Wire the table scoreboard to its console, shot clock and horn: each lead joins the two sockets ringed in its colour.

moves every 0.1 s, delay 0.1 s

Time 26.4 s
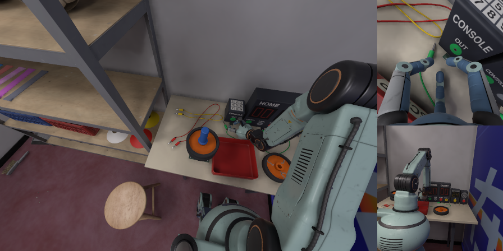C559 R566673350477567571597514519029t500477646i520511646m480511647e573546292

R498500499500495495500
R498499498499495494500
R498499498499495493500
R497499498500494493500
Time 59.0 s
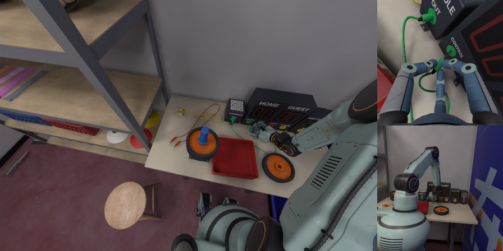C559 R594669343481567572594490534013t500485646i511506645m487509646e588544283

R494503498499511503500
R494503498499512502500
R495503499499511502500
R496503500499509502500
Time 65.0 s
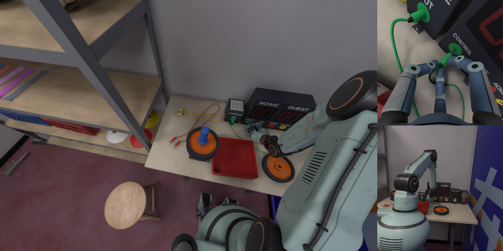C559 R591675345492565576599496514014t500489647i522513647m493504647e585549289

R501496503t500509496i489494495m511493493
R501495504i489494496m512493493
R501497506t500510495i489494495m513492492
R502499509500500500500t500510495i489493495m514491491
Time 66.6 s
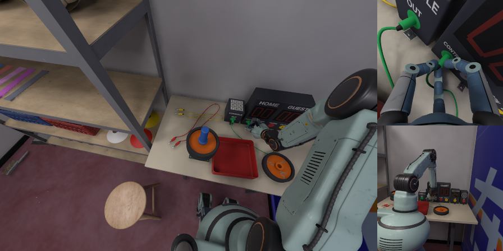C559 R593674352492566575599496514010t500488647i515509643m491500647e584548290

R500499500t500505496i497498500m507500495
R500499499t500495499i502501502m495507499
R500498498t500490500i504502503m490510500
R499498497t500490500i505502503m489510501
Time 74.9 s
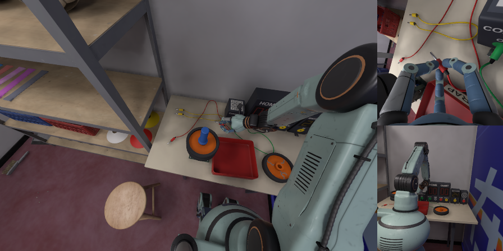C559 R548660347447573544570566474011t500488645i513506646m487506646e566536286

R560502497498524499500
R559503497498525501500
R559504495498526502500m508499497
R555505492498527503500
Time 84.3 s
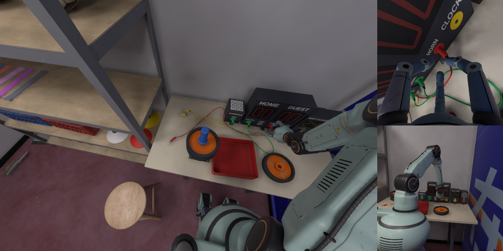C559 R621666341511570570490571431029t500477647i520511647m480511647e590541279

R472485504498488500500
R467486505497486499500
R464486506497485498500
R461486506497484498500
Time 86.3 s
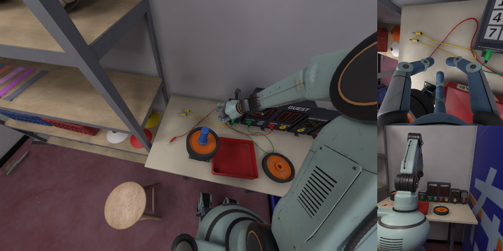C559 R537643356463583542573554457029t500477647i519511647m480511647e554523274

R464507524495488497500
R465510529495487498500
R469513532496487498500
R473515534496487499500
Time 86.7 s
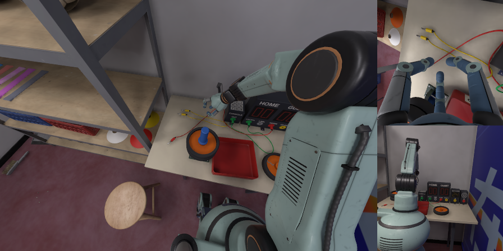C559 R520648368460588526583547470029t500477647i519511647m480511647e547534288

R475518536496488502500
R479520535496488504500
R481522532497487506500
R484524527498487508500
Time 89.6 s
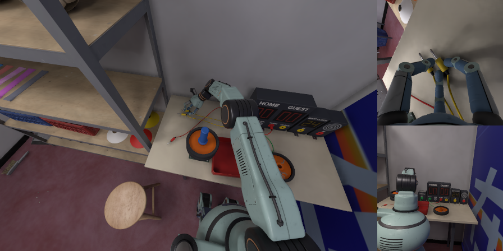C559 R492680389440580496580560505022t500480647i516508646m483508646e537592314

R500503499i497500501
Rt500502499i497500499m503501499
Rt500504497i493499497m506499497
hold
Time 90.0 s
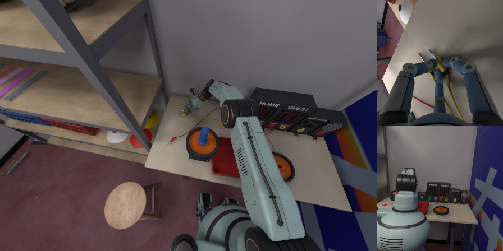C559 R492681389440580496580560505015t500485647i514506646m486506646e538592314

hold
hold
R500498500
R500494500
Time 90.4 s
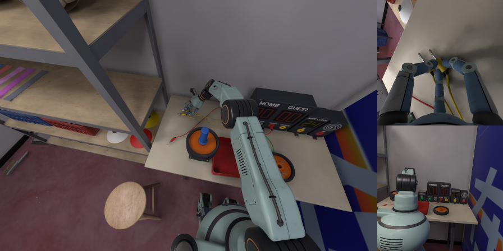C559 R492681389440580496580560505013t500486645i514505646m486506645e538592314

R500486500
R501478499500501500500t500500501i493499497
R508470494500505499500
R516465488499509498500
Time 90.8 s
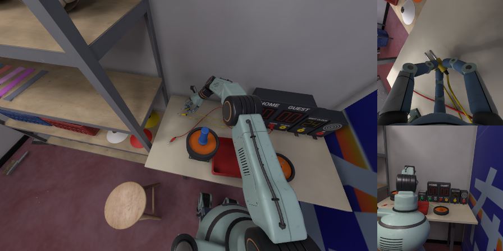C559 R493674388440580497580560504012t500487645i513506646m486506646e538586313

R523464479499513498500t500500499
R526470471499514497500m506499497
R530474464499514497500
R533478459499515497500
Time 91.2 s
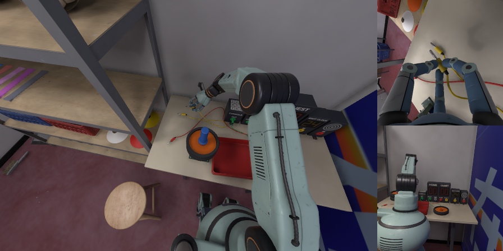C559 R503660379443582508581557487012t500487645i513506646m486506645e542560306

R535482455500515497500t500500501
R536485454500515498500
R539488455500515498500i492500497
R543491458501516499500
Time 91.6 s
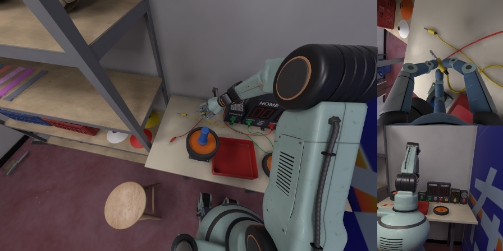C559 R519652360449583522577555469012t500487645i513506646m486506645e548537291

R547495462502517499500m506500498
R550498467502517499500
R554500472503518499500
R556502477503518499500
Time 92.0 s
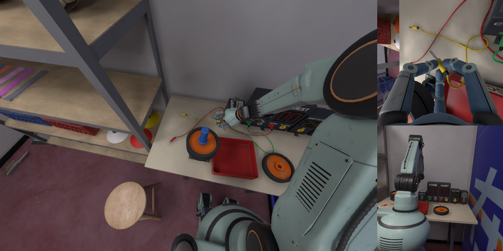C559 R540650345458583537568556452012t500487645i513506646m486507646e556525278

R559504480503517499500m507499497
R560505482502517499500
R560506485502516500500t500499500
R561508487502516501500
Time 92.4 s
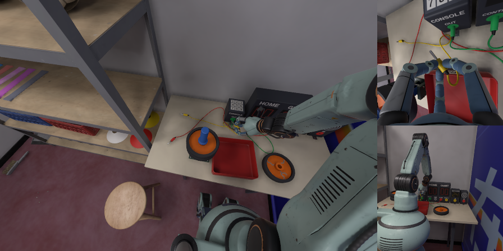C559 R566651337470581550554558439012t500487645i513506646m486507646e565523272

R562510488502516502500
R561509490502515502500
R561511492501516502500
R561512493501517502500
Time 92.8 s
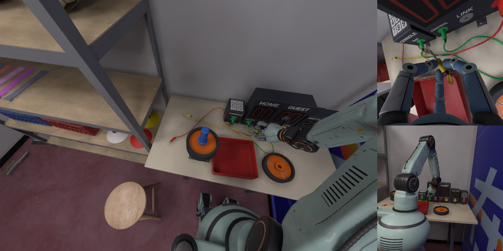C559 R593655332480578559536562430013t500486645i513506646m486507646e577526270

R561514493501517502500
R561515493500517502500i492499496
R560517494500518502500
R558519496500517502500
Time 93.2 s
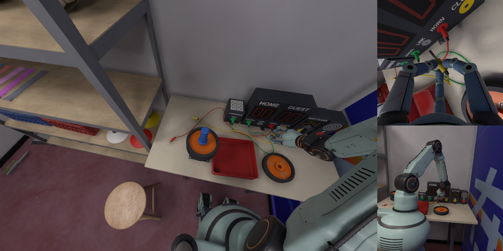C559 R620661329492577563515563424013t500486645i513506645m486507646e591534270

R550520502500514501500
R539520508500511501500
R523515513500507500500
R510510514
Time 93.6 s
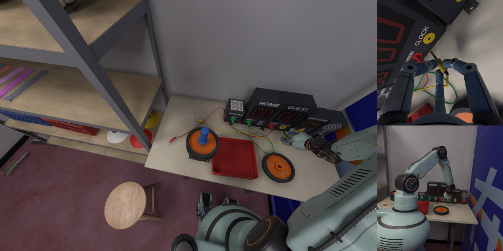C559 R640670330501577564499564423013t500486645i513506645m486507646e602544271

R503504509
hold
hold
hold
R500501504
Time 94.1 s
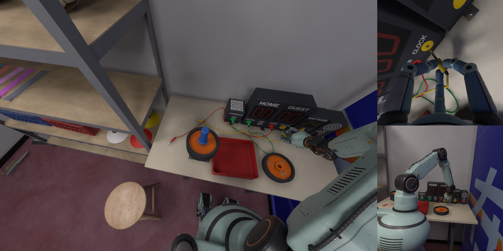C559 R642671333503577564498564423013t500486645i513506645m486507646e603547273

R502503507499499500500
R502503509498498500500m507498497
R502502509
R502500507
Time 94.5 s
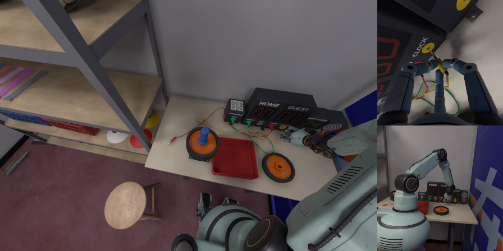C559 R642672335502578563499563422013t500486645i513506645m486507646e603549274

R501500505m508499497
R501500505
R501500505
R501500505i493499497
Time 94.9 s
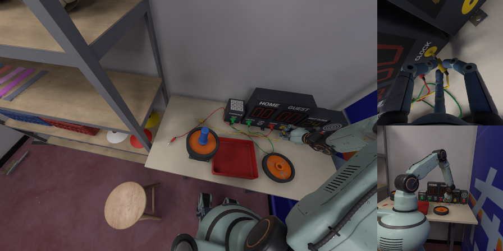C559 R643672338502578562500562422013t500486645i512506645m486506646e603549275

R501501505
R501501505
R501500504m507498497
Ri494497497
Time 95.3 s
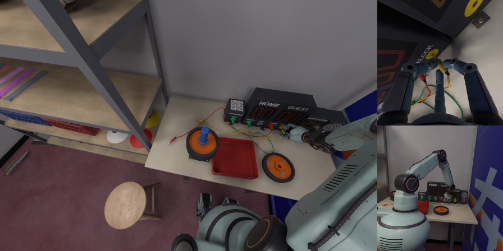C559 R643673340502578562499562422013t500486645i512508645m486507646e603550276

R501500503
Ri495495497m508498496
hold
Ri496496498m506499498
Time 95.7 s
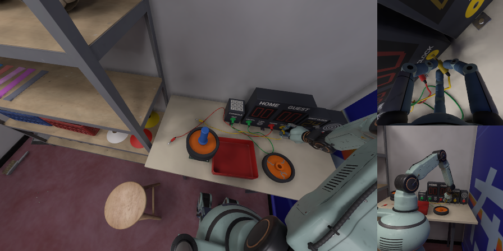C559 R643673340502578562499562422013t500486645i512509645m486507646e603550276

R500502502i498499499m502500499
R500505501t500499500i500502500m499501500
R500506499501501500500t500496500i502503500m497502500
R500507498502502500500t500495500i504504500m496503500
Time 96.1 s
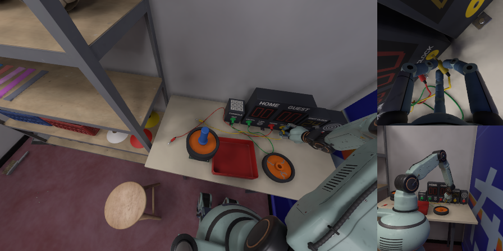C559 R643673340502578563499563422014t500486645i513508645m485507645e603551276

R498508495503505501500
R496508493505509500500i502501500m499501500
R496508492506510500500
R496506491506510500500
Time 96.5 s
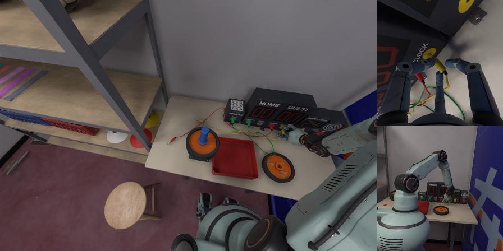C559 R643675339507574567494567426025t500478646i516511645m482509645e604551276

R498505492504507500500t500506498
R499503494502504500500t500508497
R499502496500502500500t500510497
Rt500511497
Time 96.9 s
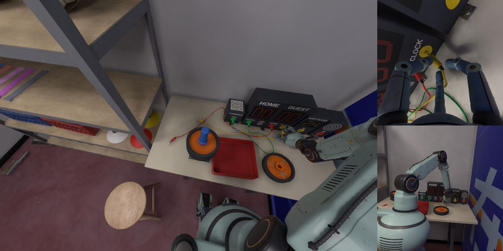C559 R642675336514569571486572432027t500475647i516511645m482509645e604552276

Rt500511497
Rt500511496
R500503498t500504499i499498502m502500502
R500502497t500501499m502500501
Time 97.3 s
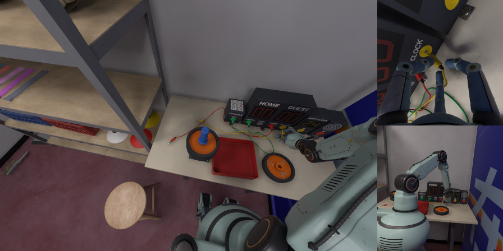C559 R642675336514569571486572432026t500478647i516511645m482509645e604551276

R499501495t500501500i498498501m503499501
Rt500501499i496497500m505498500
Ri495497500m504498500
Ri496497500m505497500
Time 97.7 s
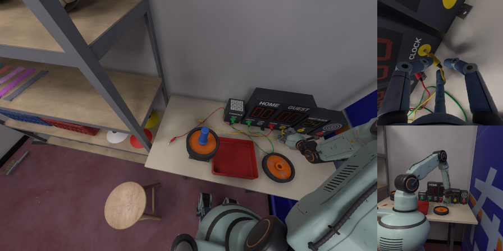C559 R642675334514569571486572432022t500476647i514508647m485508647e604551275

Ri495497500m505497500
Rt500501500i495497500m505497500
Ri495497500m505497500
R500500500i499499499m505497499
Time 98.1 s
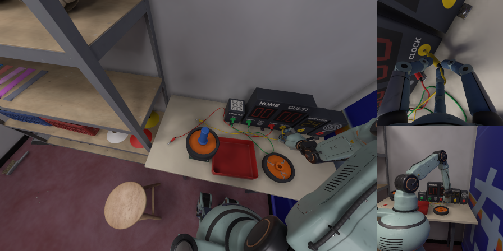C559 R642675334514570570486572432015t500475647i509506647m490506647e604551275

Rm506497499
Rm507496499
hold
Rm507496498
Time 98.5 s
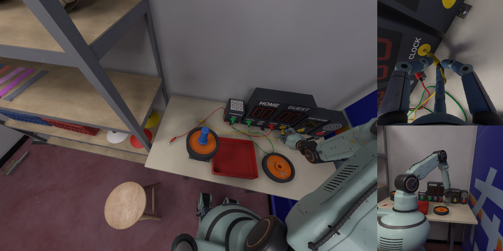C559 R642675334514570570486572432014t500475647i510505647m493504648e604551275

R500499501t500506498i493497497m507496495
R501497501t500510496i488494493m512493491
R501496502t500512496i485492492m514492490
R501497504t500508497i488494494m511493493
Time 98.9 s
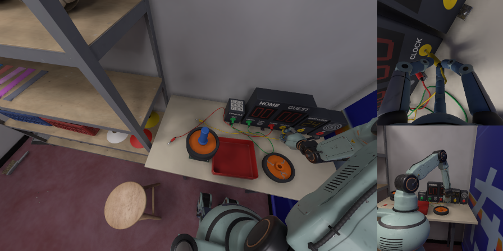C559 R642674334514570570486572432009t500477646i509505647m496503647e604550275

R501499506t500508497
R501500508t500509496i487492492m512492492
R502501509i486491491m513491491
R502501511t500509497
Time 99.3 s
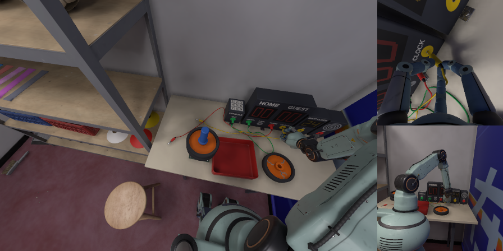C559 R642674336514570570486572432008t500480645i508507647m498505646e603550276

R503501512i486489491
R503501514t500506498i488489491
R504501515t500502500i492491495m506491496
R504501514
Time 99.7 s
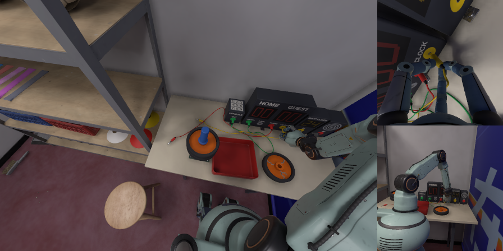C559 R642673338514570570486572432009t500482644i507510647m498508646e603551277

R505501514
R505501516i492488494m507488495
R506501518t500502499i490487493m508487494
R505501516t500504498i489487492m511486492
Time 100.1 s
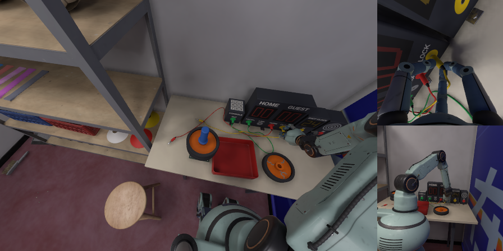C559 R643674342514570570486572432011t500482645i507511647m497509647e603551278

Rt500504499i491487493m510486493
Rt500505499i490487493m511485492
Ri488486492m512485491
R504501510t500506498i487485491m514484490
R504501509i487485490m514485489
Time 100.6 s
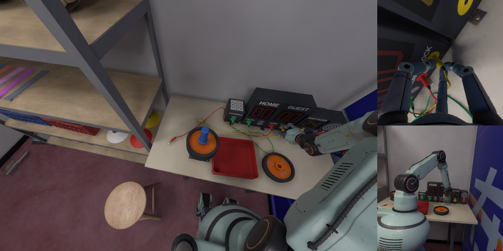C559 R643673342514570570486571431012t500483645i507512647m497511648e602552279

R502500505t500503499i492489493m508488493
R500499500t500499500i503495497m495496497
R500499499t500496501i512500499m485502499
R500497498t500495502i512503500m483502500
R498493495i512502501m485504501
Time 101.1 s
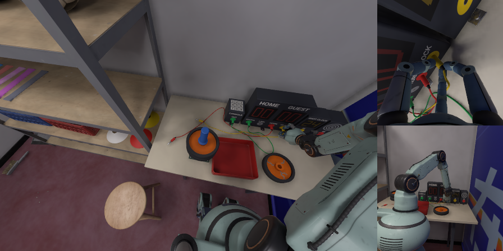C559 R643673341514570570486572432014t500481645i510511646m493509646e602551277

R495489492500498500500i506500501m493501501
R484484492501493499500i502499500m498500500
R470481495502487498500i499499500m501499500
R454484500503480498500t500501500
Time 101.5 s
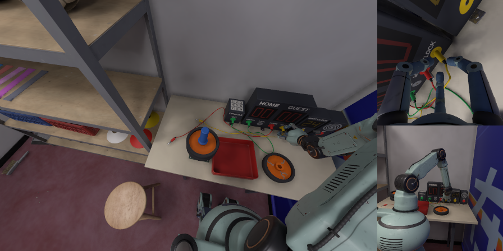C559 R639669338512569571490572432031t500477647i521512647m479512647e600547275

R443490505503475498500
R438494507504472499500
R437495507505472500500
R436495507505472500500
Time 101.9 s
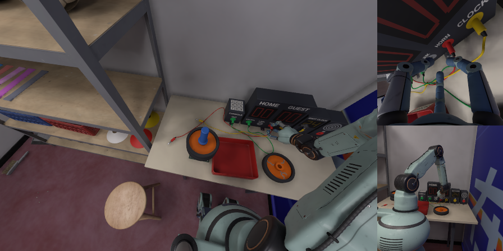C559 R616663340489566575515575436029t500478647i520511647m480511646e595542275

R436495507505471500500
R436495507504472499500
R437494507503473499500
R436494507502472499500
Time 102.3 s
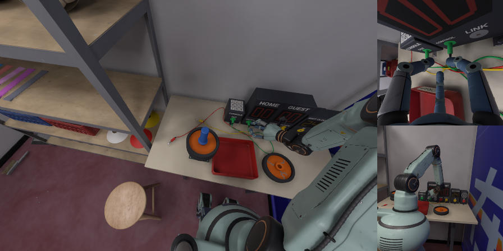C559 R588661343461562568540578452029t500478647i519511647m480511646e589541280

R435494507501472498500
R436494505500473497500
R437493503498474497500
R436493500497473496500
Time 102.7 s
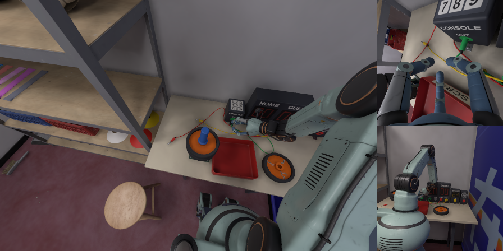C559 R560658345439563549558577473029t500478647i519511647m480511646e578540285

R437494498497473495500
R439494500498472495500
R439495502499472496500
R440498503499472497500
